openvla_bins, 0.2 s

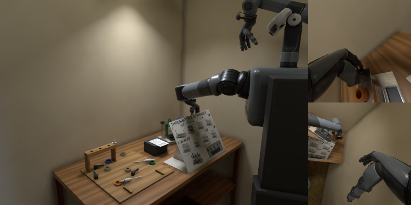R 540 -322 1208, 36 93 3, -11 1 99, 96, tips 17 -13 122, 29 106 123, 6 107 125, -18 107 121. L 313 108 1666, -1 97 23, -74 15 -65, 21, tips 17 -28 124, 25 -66 125, 6 -64 124, -13 -42 57. Base. Camera 653, -1 -97 -23

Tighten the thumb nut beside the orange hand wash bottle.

128 128 128 128 128 128 255 128 128 128 128 128 128 128 128 128 128 128 128 128 128 127 128 156 135 16 128 128 128 128 128 128 128 128 128 128 128 128 128 128 128
